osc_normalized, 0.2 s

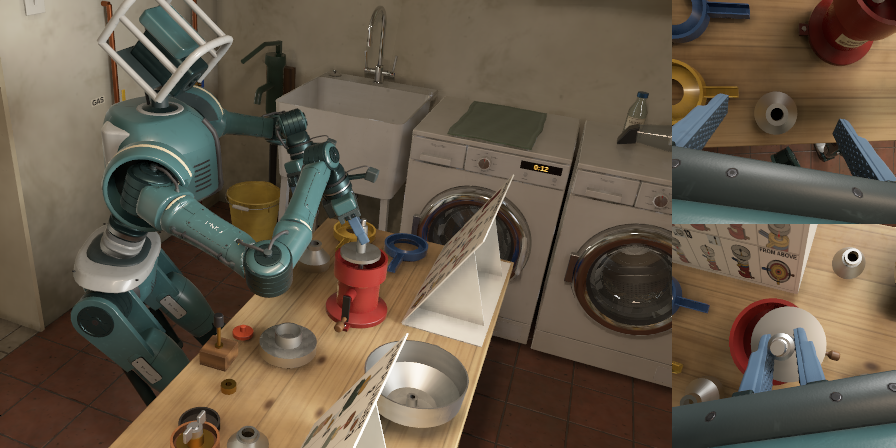R 495 -127 219, 49 2 -87, 8 -100 2, 22. L 393 100 189, 36 -25 -90, -57 -82 0, 110. Base. Camera 370 -1428 914, 4 89 -46, 100 -1 7

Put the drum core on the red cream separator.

[0.021, 0.105, -0.030, -0.009, 0.006, 0.007, 0.75, 0.000, 0.000, 0.000, 0.000, 0.000, 0.000, -1.00, 0.000, 0.000, 0.000]
